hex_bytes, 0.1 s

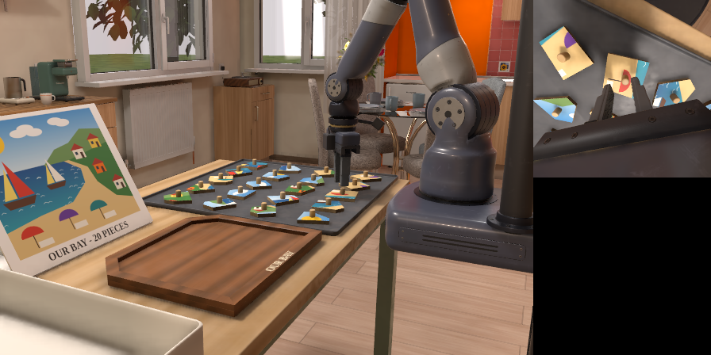R 182 327 1281, 0 100 0, 21 0 -98, 30. Base. Camera 376, 0 24 97, 100 0 0

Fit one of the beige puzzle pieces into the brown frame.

80581C82A800800800BA8800800800
